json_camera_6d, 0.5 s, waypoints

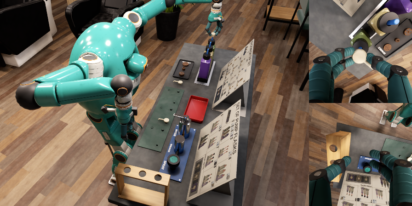R -108 113 1010, -1 73 68, 5 -68 73, 36, tips 0 -27 145, 12 26 147, -12 26 147. L 375 -448 1673, 4 71 70, -91 31 -27, 20, tips 0 19 145, 12 -19 146, -12 -18 146. Base. Camera 1866, 0 -73 -69
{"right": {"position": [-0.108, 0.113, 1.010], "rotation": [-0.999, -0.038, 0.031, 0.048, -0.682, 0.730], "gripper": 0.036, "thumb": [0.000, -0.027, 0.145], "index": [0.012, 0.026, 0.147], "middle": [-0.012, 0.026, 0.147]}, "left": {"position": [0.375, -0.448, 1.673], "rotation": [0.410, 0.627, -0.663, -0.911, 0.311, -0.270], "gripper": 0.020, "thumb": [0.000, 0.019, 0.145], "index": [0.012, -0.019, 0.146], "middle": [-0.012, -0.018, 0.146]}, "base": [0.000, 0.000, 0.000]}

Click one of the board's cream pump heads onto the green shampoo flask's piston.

{"right": {"position": [-0.107, 0.114, 1.009], "rotation": [-0.999, -0.038, 0.031, 0.048, -0.682, 0.730], "gripper": 0.037, "thumb": [0.000, -0.028, 0.145], "index": [0.012, 0.026, 0.146], "middle": [-0.012, 0.025, 0.147]}, "left": {"position": [0.375, -0.439, 1.681], "rotation": [0.422, 0.623, -0.659, -0.906, 0.310, -0.287], "gripper": 0.006, "thumb": [0.000, 0.003, 0.138], "index": [0.012, -0.006, 0.142], "middle": [-0.012, -0.005, 0.142]}, "base": [0.000, 0.000, 0.000]}
